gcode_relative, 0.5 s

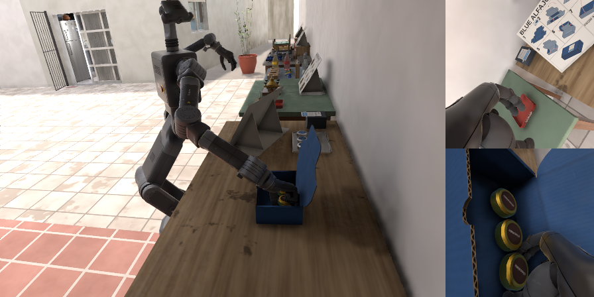R 126 -782 21, 8 -33 -94, 97 23 0, 58, tips 16 11 124, 23 85 125, 6 82 125, -10 42 57, -22 41 51. L 425 311 342, 22 15 -96, -57 82 -1, 44, tips 15 -17 124, 23 -76 125, 6 -76 125, -10 -40 67, -21 -39 59. Base. Camera -364 -1472 664, 33 85 -42, 91 -40 -8

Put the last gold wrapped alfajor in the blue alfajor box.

T1 G91 G1 X-0.1 Y-0.3 Z27.1 A0.0 B0.0 C0.0 S65.2
T1 M100 (thumb) -1.0 0.5 0.0
T1 M100 (index) 0.5 0.1 0.0
T1 M100 (middle) 0.0 1.8 0.0
T1 M100 (ring) 0.1 -2.5 5.9
T1 M100 (little) -0.3 -1.3 5.4
T2 G91 G1 X0.1 Y-0.3 Z0.0 A0.0 B0.0 C0.0 S44.1
